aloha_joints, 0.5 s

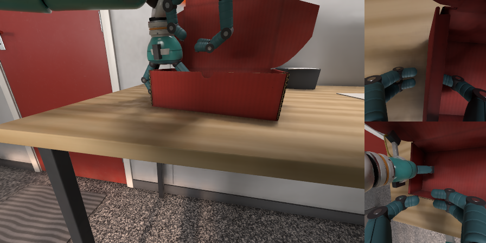R joints 119 50 -59 113 -101 82 12, 510 38 128, 33 36 -87, -12 -90 -41, 22, tips 0 -19 130, 12 18 131, -12 22 133. L joints 109 52 -63 91 -101 90 -42, 600 100 8, 16 -4 -99, -26 -97 0, 40, tips 0 34 131, 12 -22 130, -12 -25 131. Torso joints 291. Base. Camera 178 11 93, 93 11 -35, 12 -99 0
[1.899, 0.907, -1.101, 1.597, -1.770, 1.573, -0.735, 0.32, 0.000, 0.034, 0.131, 0.012, -0.022, 0.130, -0.012, -0.025, 0.131, 2.078, 0.867, -1.030, 1.977, -1.760, 1.435, 0.207, 0.18, 0.000, -0.019, 0.130, 0.012, 0.018, 0.131, -0.012, 0.022, 0.133, 0.291, 0.000, 0.000, 0.000]

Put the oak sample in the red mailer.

[2.008, 0.935, -1.043, 1.607, -1.673, 1.695, -0.724, 0.32, 0.000, 0.030, 0.130, 0.012, -0.028, 0.131, -0.012, -0.029, 0.131, 2.128, 1.018, -1.080, 1.900, -1.509, 1.752, 0.071, 0.16, 0.000, -0.019, 0.130, 0.012, 0.018, 0.130, -0.012, 0.018, 0.130, 0.294, 0.000, 0.000, 0.000]
